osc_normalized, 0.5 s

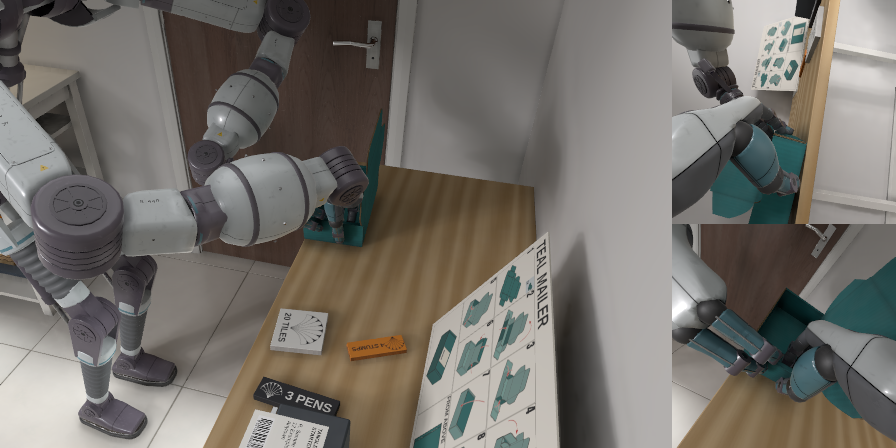R 713 22 835, 0 0 -100, -1 100 0, 8, tips 21 45 153, 30 73 154, 6 73 154. L 625 42 843, 68 41 -60, -69 63 -35, 76, tips 21 -12 153, 31 -110 154, 2 -106 155. Base. Camera 938 -922 1593, -19 77 -60, 97 25 2

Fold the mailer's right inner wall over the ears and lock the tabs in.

[0.000, 0.000, 0.000, 0.000, 0.000, 0.000, 0.90, -0.001, -0.008, -0.002, 0.000, 0.000, 0.000, 0.000, 0.000, 0.000, 0.000, 0.006, -0.017, 0.000, 0.000, 0.000, -0.02, 0.000, 0.000, 0.000, -0.006, 0.037, -0.001, 0.020, 0.000, -0.008, 0.001, -0.001, -0.001]
